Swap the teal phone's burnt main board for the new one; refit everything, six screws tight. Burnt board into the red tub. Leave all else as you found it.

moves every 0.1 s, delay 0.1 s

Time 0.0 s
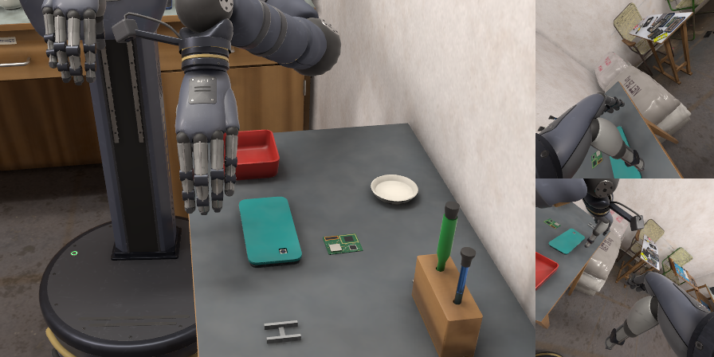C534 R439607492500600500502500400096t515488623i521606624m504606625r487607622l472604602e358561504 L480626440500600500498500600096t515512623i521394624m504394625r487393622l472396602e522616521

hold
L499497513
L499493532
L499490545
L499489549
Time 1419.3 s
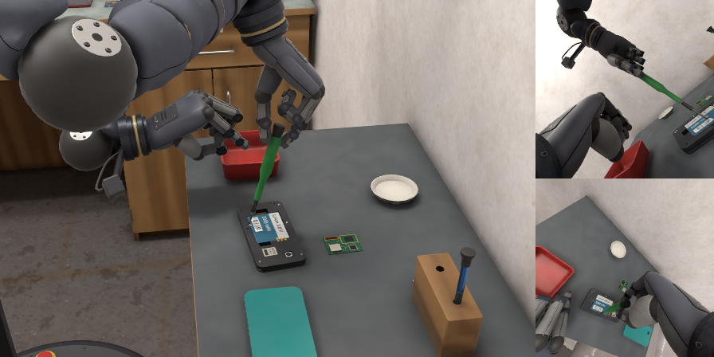C534 R506617450470593480595532505003t515535625i515561625m507545562r490543556l478542551e464563383 L494632471581554525445583499000t521456580i518454624m506457574r490460566l478461559e453590529

R506504507495500507500
R504502504
R501500502499500501500
hold
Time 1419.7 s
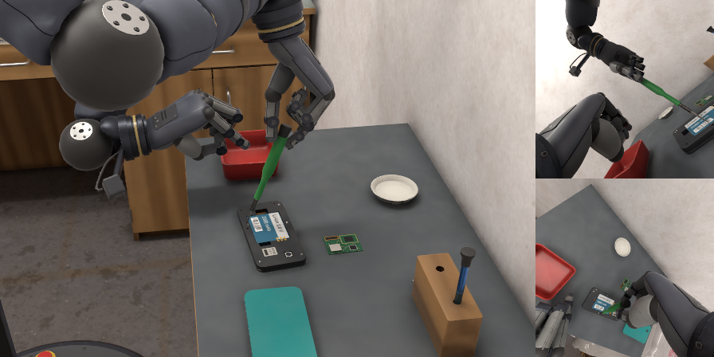C534 R508618452462589475592540504003t515535625i515561625m507545562r490543556l478542551e468561389 L494632471581554525445583499000t521456580i518454624m506457574r490460566l478461559e453590529

R499500499
hold
hold
R500501499
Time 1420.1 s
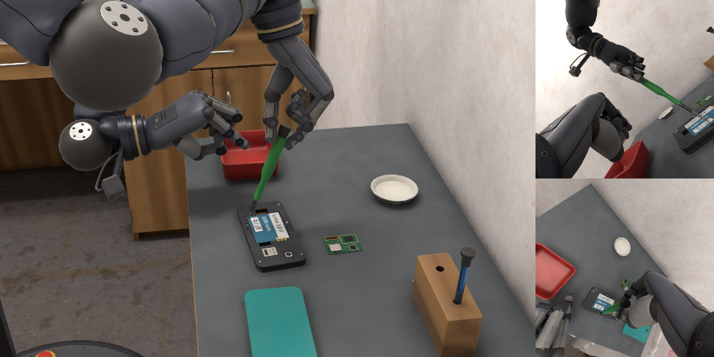C534 R508618451463589475592540503003t515535625i515561625m507545562r490543556l478542551e468561389 L494632471581554525445583499000t521456580i518454624m506457574r490460566l478461559e453590529

R500502498
R499502498
hold
R500501500
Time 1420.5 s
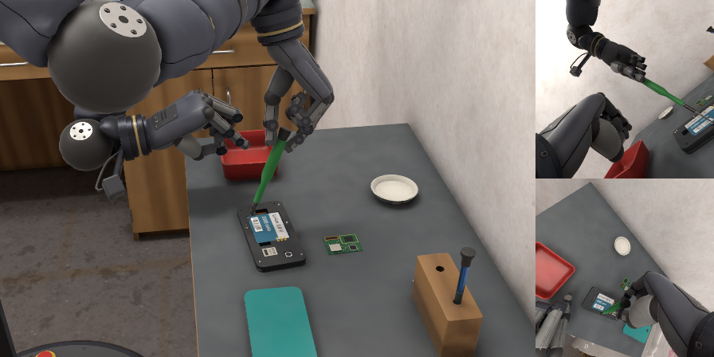C534 R507619451462589475592540503003t515535625i515561625m507545562r490543556l478542551e468562389 L494632471581554525445583499000t521456580i518454624m506457574r490460566l478461559e453590529

hold
hold
hold
hold
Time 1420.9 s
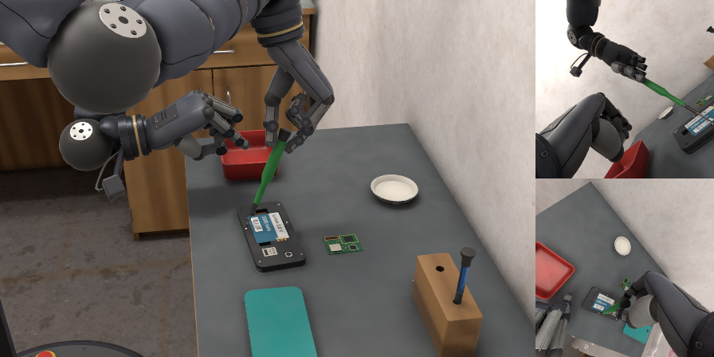C534 R508619451463589475592540503003t515535625i515561625m507545562r490543556l478542551e468562389 L494632471581554525445583499000t521456580i518454624m506457574r490460566l478461559e453590529

hold
hold
R500500501
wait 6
R500501501
hold
